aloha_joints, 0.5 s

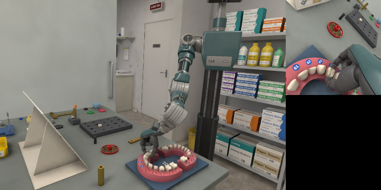R joints 37 0 -10 52 -28 -103 112, 582 -222 55, 0 1 -100, -30 -95 -1, 12, tips 15 28 124, 15 65 126, 6 45 62, -10 43 56, -22 42 51. Torso joints 905. Base. Camera 1257 -6 459, -92 -34 -21, -36 93 4
[0.641, -0.004, -0.173, 0.901, -0.483, -1.795, 1.960, 0.12, 0.015, 0.028, 0.124, 0.015, 0.065, 0.126, 0.006, 0.045, 0.062, -0.010, 0.043, 0.056, -0.022, 0.042, 0.051, 0.905, 0.000, 0.000, 0.000]

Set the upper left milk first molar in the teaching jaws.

[0.638, -0.002, -0.173, 0.938, -0.485, -1.825, 1.943, 0.20, 0.015, 0.022, 0.124, 0.015, 0.072, 0.126, 0.006, 0.044, 0.066, -0.010, 0.041, 0.060, -0.021, 0.040, 0.053, 0.905, 0.000, 0.000, 0.000]
